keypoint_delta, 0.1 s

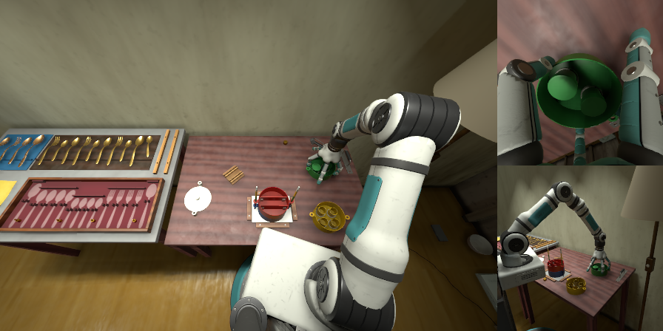R 378 795 510, 0 100 0, 100 0 -8, 122, tips 0 -71 147, 103 -33 138, 40 55 146, -40 55 147, -103 -33 138. Base. Camera 847, 0 84 54, 100 0 0

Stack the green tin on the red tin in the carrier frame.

R500467499514500499484500501t500526498i498501502m485480499r515480498l504501502
